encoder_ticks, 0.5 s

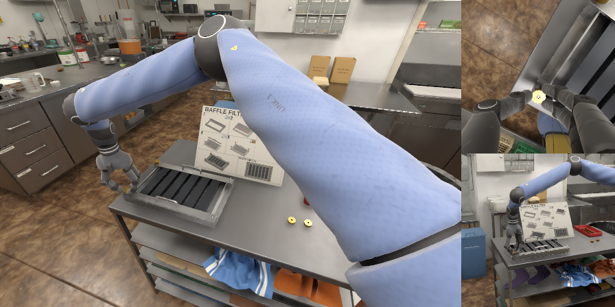R joints 109 -13 -119 74 -62 27 -91, 762 306 63, 0 1 -100, 0 -100 -1, 16, tips 0 -22 176, 15 16 177, -15 17 178. Torso joints 652. Head -9 35. Camera 145 -14 634, 80 -12 -58, -15 -99 0
3293,1895,700,2884,1338,2356,1011,16,0,-22,176,15,16,177,-15,17,178,652,1948,2450

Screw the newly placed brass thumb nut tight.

3218,1919,818,2856,1205,2255,1642,1,0,-13,172,15,10,175,-15,9,175,652,1948,2450
